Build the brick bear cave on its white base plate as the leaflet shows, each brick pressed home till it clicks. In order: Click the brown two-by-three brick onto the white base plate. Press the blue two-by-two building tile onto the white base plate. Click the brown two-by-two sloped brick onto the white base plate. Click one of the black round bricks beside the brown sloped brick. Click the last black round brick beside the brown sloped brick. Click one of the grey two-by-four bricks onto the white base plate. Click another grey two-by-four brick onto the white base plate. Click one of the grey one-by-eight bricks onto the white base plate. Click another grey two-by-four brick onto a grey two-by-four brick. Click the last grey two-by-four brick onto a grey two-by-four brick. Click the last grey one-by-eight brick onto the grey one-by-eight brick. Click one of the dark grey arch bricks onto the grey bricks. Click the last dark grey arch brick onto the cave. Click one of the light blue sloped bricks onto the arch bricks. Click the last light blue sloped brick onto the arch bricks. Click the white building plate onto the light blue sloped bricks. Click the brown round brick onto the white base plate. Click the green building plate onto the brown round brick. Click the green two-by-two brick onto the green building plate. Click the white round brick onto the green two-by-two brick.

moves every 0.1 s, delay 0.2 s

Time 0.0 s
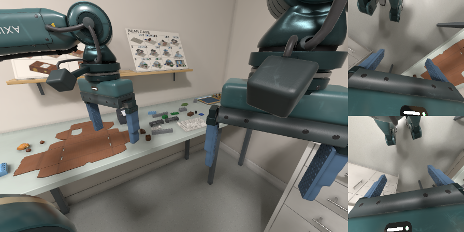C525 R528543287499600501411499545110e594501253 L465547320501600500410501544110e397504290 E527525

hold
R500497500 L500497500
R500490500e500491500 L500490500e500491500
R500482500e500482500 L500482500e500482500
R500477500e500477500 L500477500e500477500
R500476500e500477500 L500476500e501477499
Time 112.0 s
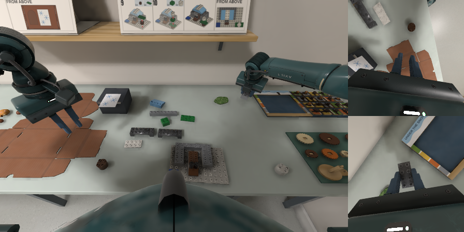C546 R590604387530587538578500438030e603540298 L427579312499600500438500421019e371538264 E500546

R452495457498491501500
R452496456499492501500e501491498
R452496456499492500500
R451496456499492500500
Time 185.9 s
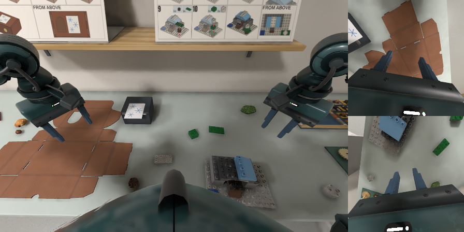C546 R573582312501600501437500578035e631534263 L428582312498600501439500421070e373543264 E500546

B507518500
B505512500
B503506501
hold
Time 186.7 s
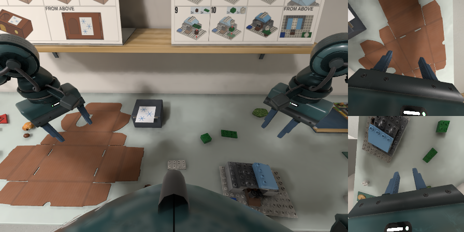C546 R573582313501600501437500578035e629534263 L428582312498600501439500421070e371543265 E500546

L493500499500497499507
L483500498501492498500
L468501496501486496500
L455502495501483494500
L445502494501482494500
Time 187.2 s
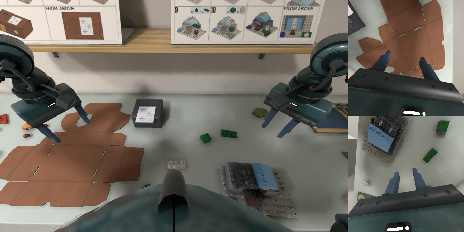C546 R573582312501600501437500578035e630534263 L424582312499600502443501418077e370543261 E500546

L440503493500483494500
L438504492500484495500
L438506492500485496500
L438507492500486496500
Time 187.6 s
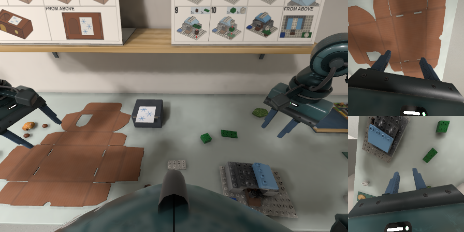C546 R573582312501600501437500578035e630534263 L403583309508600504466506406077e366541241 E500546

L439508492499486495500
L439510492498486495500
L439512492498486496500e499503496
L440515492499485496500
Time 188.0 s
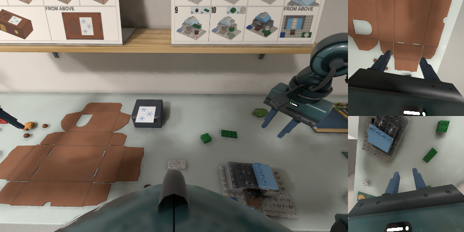C546 R573582313501600501437500578035e630534263 L376586306515599506488508401077e366539228 E500546

L442517493499484495500
L445523493497484494500
L450527494497484494500
L462530496497487496500
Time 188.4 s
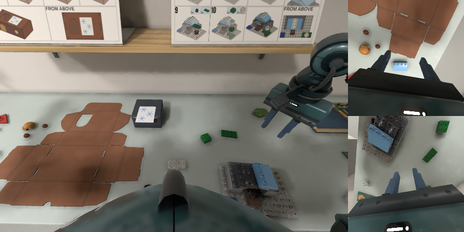C546 R573582313501600501437500578035e630534263 L351592303522597508511506401077e366540228 E500546

L476530497498491498500
L488524499499495499500
L495516500
L499507501
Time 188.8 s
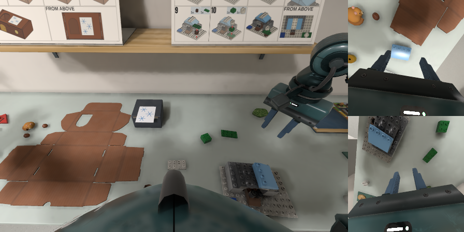C546 R573582312501600501437500578035e630534263 L334604301528596509530501404077e366542238 E500546

hold
hold
L500500500
hold
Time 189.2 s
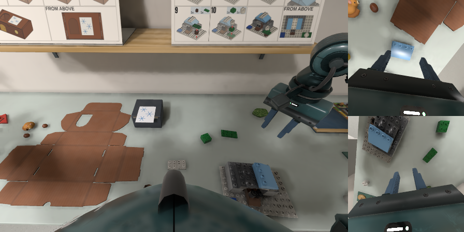C546 R573582312501600501437500578035e630534263 L332608301528596509531500405077e366543239 E500546

hold
hold
hold
L501500501
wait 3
Re500505500 L502502503500501500500e500508502
L503504507500502500500
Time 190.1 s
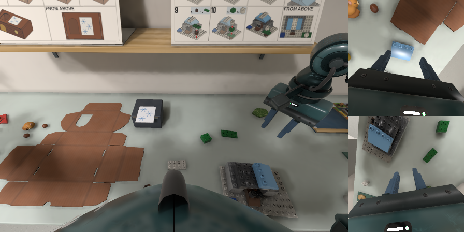C546 R573582312501600501437500578035e630534263 L333608301528596509531500405077e366543239 E500546

L504508510
L503511509500502499500
L502515505
L501515502
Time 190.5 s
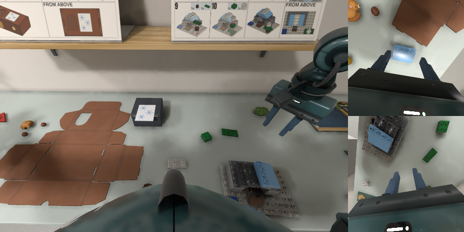C546 R573580312501600501437500578035e629533263 L334607304528596509529500404077e366543241 E500546

L500512499
L500507499
L500503500
hold
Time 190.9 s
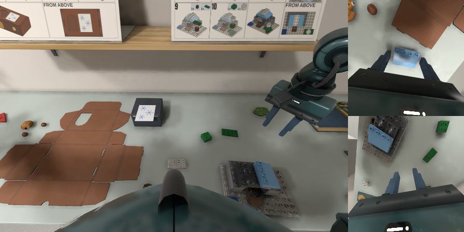C546 R573580313501600501437500578035e629533263 L334613305529595508528500404077e366545244 E500546

hold
hold
L500500500500500500460
L500500500500500500460
L500500500500500500460
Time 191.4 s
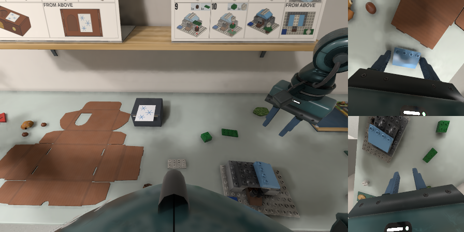C546 R573580312501600501437500578035e629533263 L334614305529595508528500404077e366545244 E500546

L500500500500500500460
L500500500500500500490
L500500500500500500490
L500500500500500500490
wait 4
L500493500
L501484501
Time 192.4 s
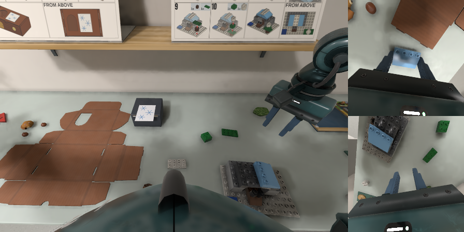C546 R573580312501600501437500578035e629533263 L334614305529595508528500404062e366545244 E500546

L510472504
L521464508
L532460511
L540461512
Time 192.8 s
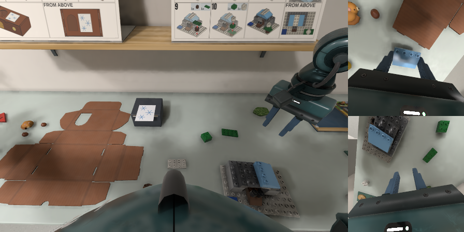C546 R573580312501600501437500578035e630533263 L336608305529595508528500404062e366544242 E500546

L546463510
L549465508
L551468506
L553471504
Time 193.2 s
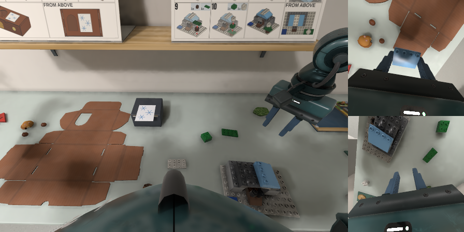C546 R573580312501600501437500578035e629533263 L352591310528596508528500404062e366541236 E500546

L555474501501501499500
L557477499501502499500
L558480497500503499500
L559483496499504499500
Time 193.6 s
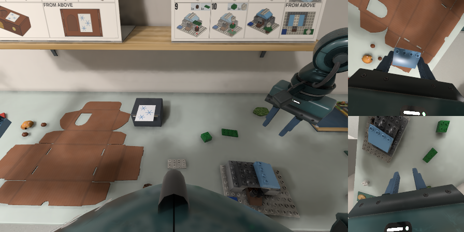C546 R573580312501600501437500578035e629533263 L374578311528596508527500404062e366540233 E500546

L559485494500504499500
L560487493500503499500
L560489492500503498500
L560492491500504499500
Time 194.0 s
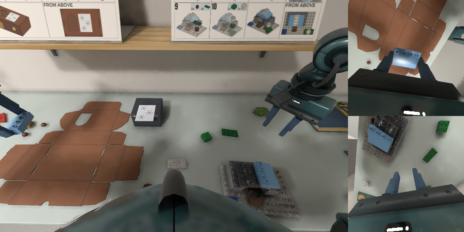C546 R573580312501600501437500578035e629533263 L399571308528596507523500403062e366540235 E500546

L560494489500504499500e504500528
Re500498499 L561495489500503499500e505498533
L561497488500503498500e508497538
L560499487499503499500e512496544
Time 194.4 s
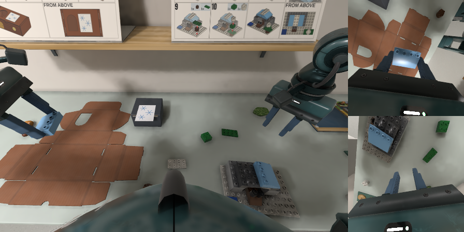C546 R573580312501600501437500578035e629533263 L424567304528596505518500402062e366541245 E500546

L560501486499504499500e516497549
L560502486500504499500e524496554
L560503486500503499500e530495556
L560505486500503499500e536494556
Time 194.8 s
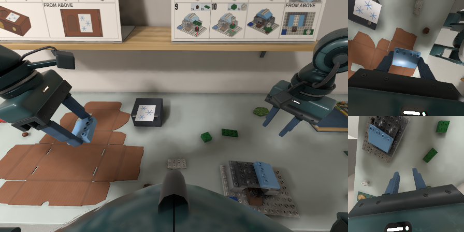C546 R573580312501600501437500578035e629533263 L450566299528596504513500401062e371539264 E500546

L559507486499504499500e544493554
L559507486499504499500e550493551
L559508486500503499500e556492546
L559509486500503499500e560493540
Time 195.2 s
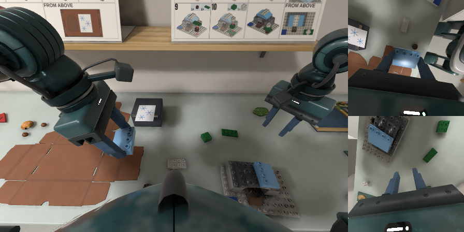C546 R573580312501600501437500578035e629533263 L475569293528596502508500400062e387536288 E500546

L559511487500504499500e564494533
L559512488500504499500
L559513489500504499500
L559514491500504499500
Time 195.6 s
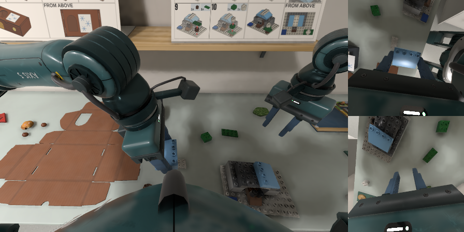C546 R573580312501600501437500578035e629533263 L500573286528596500502500400062e412533306 E500546

L559516493500504499500
L558518495500504499500
L557519500500504499500
L554520505500503499500
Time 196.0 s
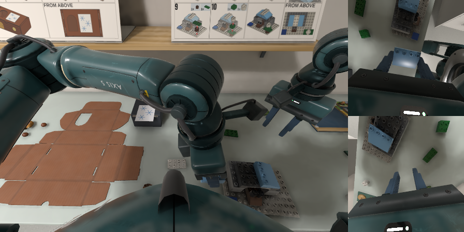C546 R573580312501600501437500578035e629533263 L524579282528596499496500400062e440534312 E500546

L544518511501502499500
L533515515
L520511516
L511507513
